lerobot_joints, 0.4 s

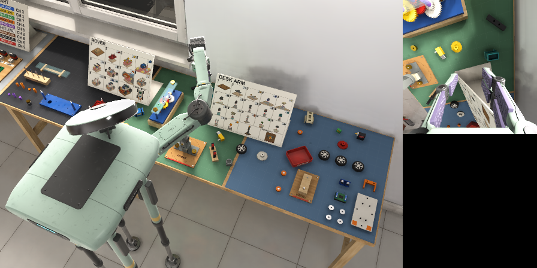R joints 43 108 -83 71 -79 107 -45, 806 -87 213, -5 -11 -99, 96 -27 -2, 51. Torso joints 591. Base. Camera -420 -670 1669, 51 26 -82, 41 -91 -3
{"j1.pos": 43.3, "j2.pos": 107.8, "j3.pos": -83.0, "j4.pos": 71.3, "j5.pos": -79.4, "j6.pos": 107.4, "j7.pos": -45.1, "grip.pos": 42, "t1.pos": 590.9, "forward.pos": 0.0, "left.pos": 0.0, "turn_left.pos": 0.0}

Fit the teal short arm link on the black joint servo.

{"j1.pos": 38.4, "j2.pos": 103.3, "j3.pos": -87.6, "j4.pos": 64.7, "j5.pos": -85.5, "j6.pos": 102.2, "j7.pos": -59.2, "grip.pos": 45, "t1.pos": 590.9, "forward.pos": 0.0, "left.pos": -0.2, "turn_left.pos": 0.0}
